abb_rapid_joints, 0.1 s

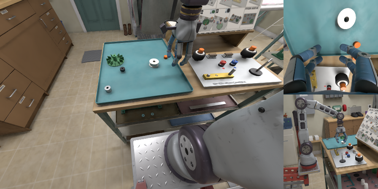R joints 5 -4 123 -1 61 -3, 670 -31 63, -1 -1 -100, 100 -2 -1, 48, tips 18 -32 146, 18 32 146, -18 32 146, -18 -32 146. Torso joints 156. Base. Camera 318 179 317, 57 -9 -81, -16 -99 0
MoveAbsJ [4.7,-4.1,123.2,-0.6,61.4,-3.4], vmax, fine, tool0;
g_MoveTo 48.1;
Set_thumb [18.2,-32.2,146.0];
Set_index [18.4,32.0,146.2];
Set_middle [-18.4,32.0,146.0];
Set_ring [-18.4,-32.1,146.2];
Set_torso [156.1];
Set_base [0.0,0.0,0.0];

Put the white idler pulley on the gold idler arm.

MoveAbsJ [-2.5,-0.5,119.9,0.1,61.1,3.1], vmax, fine, tool0;
g_MoveTo 48.4;
Set_index [18.4,33.0,146.2];
Set_middle [-18.4,31.6,145.9];
Set_ring [-18.4,-31.7,146.1];
